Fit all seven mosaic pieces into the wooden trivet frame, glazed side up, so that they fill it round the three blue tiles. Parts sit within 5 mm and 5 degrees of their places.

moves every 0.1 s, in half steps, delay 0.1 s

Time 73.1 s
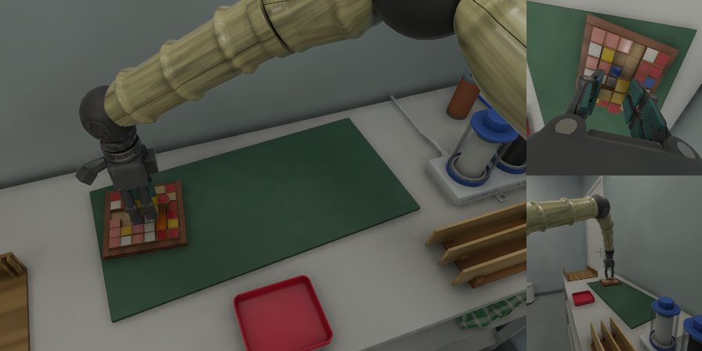C551 R442663367502600499478502597043e540542341

R442510495502504502497
R466518499502502502497
R484516501502502502497
R496508500500500500497
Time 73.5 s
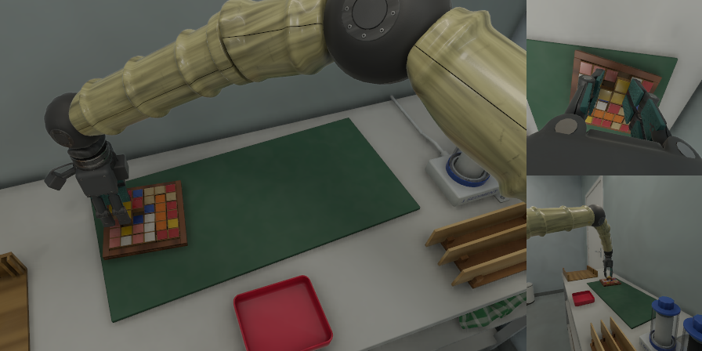C551 R432666366501600499480501598043e533549338

R500502500500500500497
hold
R500500500500500500497
R500500500500500500497
R500500500500500500497
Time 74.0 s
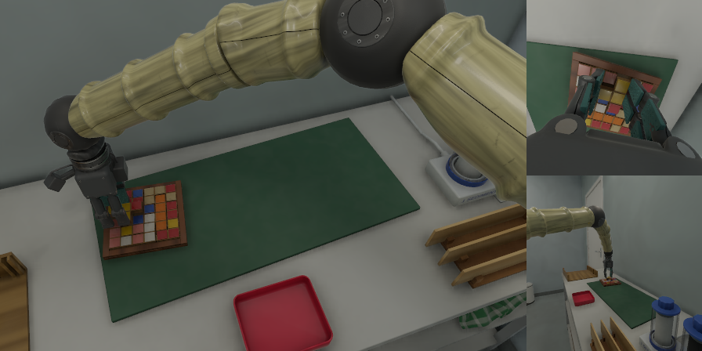C551 R432667366501600499480501598043e533550338

R500500498500500500497
R500500498500500500497
R500500500500500500497
R500498500500500500497
R500498500500500500497
R500500500500500500497
R500504502500500500497
R498508502502500500497
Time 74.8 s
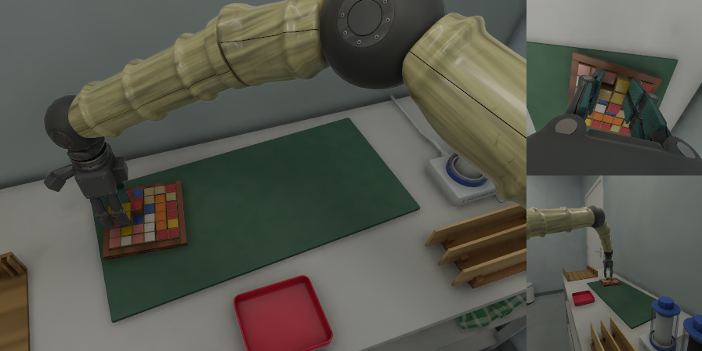C551 R432667366501600499480501598043e533550338

R498508502502500500497
R498508500500500500497
R500508498
R500508498
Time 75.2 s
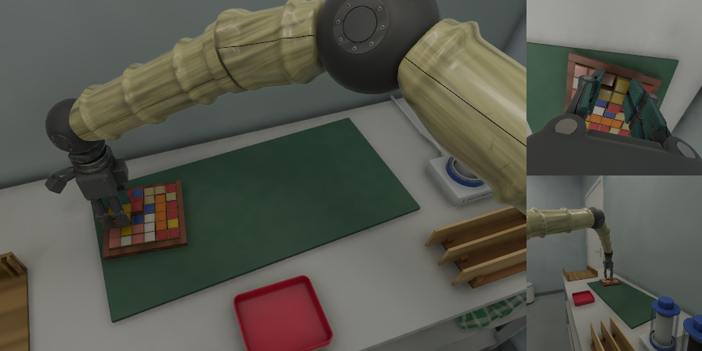C551 R432669366501600499480501598043e532551338

R500504500500500500497
R500502500500500500497
R500502500
R500502500500500500497
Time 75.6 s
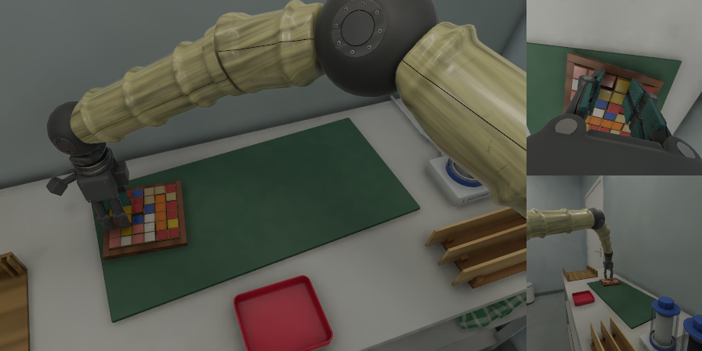C551 R432670366501600499480501598043e532552338

R500502500500500500497
R500500500500500500497
R500498500500500500497
R500498498500500500497
R500500498500500500497
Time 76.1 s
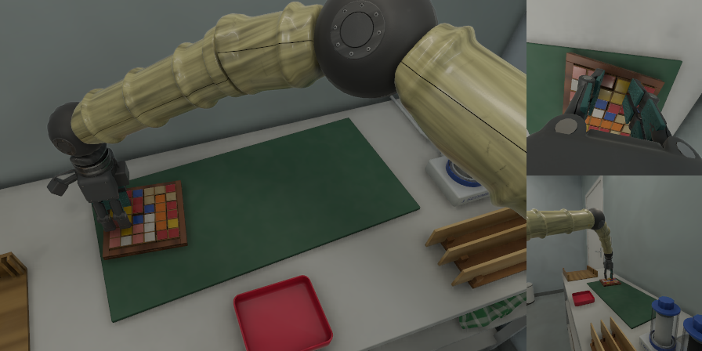C551 R432670366501600499480501598043e532552338

R500500500500500500497
R500500500500500500511
hold
hold
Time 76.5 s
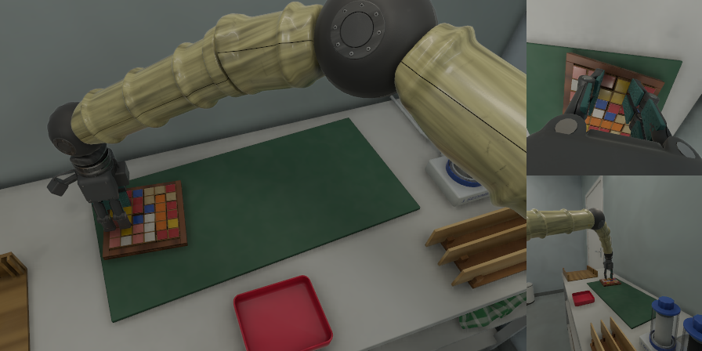C551 R432671366501600499480501598055e532552338

hold
hold
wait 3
R500484500e506494505
R500466500e512482505
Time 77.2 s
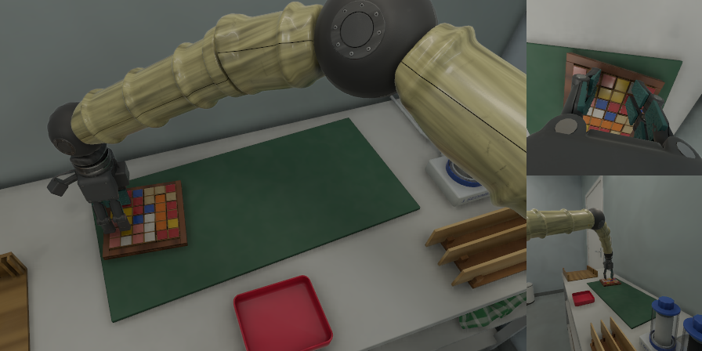C551 R432669366501600499480501598054e532552338

R502444500
R506428501500500500529
R516414503
R524410506500500500540
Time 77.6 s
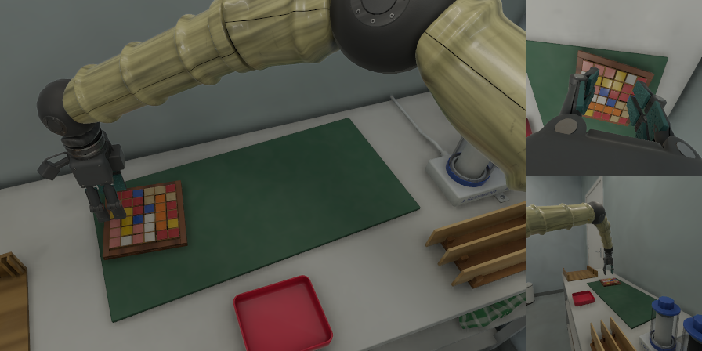C551 R433657366501600499480501598068e535545338

R527416508500500502533
R526430506e538450507
R518452506500500500500e524470506
R508476503e512486501
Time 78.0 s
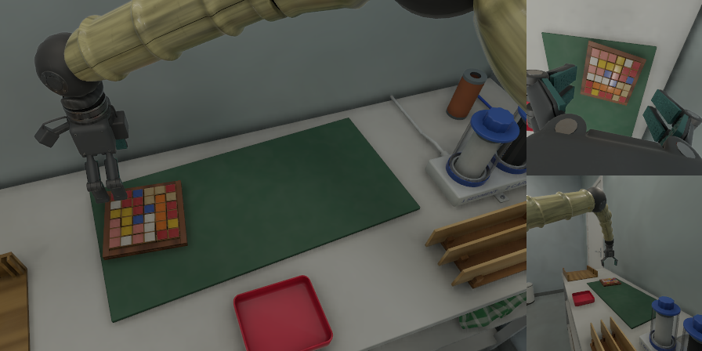C551 R439639368499600500480500598112e544530339

R502492500e504496500
hold
hold
R502500500
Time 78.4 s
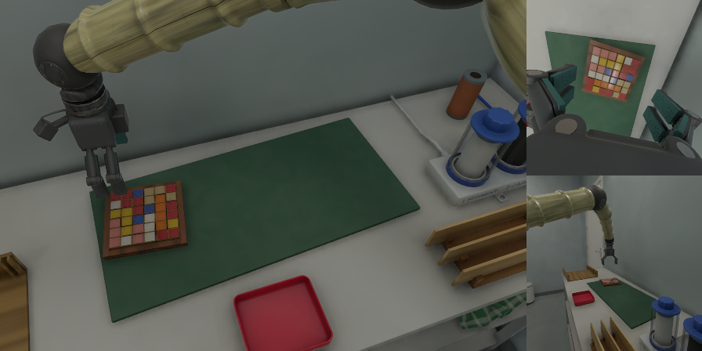C551 R439638368500600500480500598112e545529339

hold
hold
hold
hold
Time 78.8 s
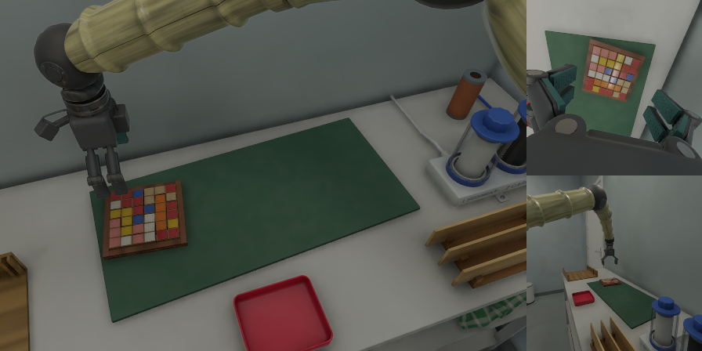C551 R439638368500600500480500598112e545529339

hold
hold
hold
hold
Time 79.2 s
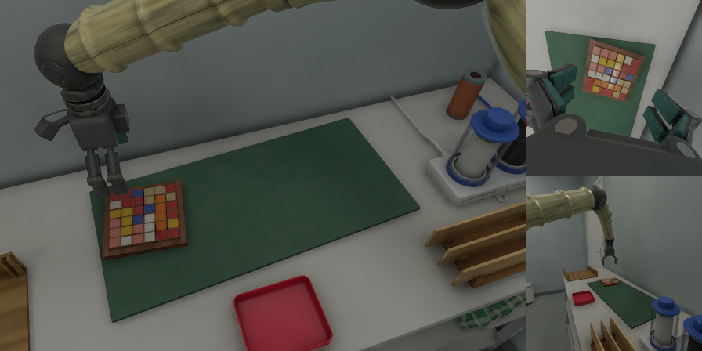C551 R439638368500600500480500598112e545529339

done
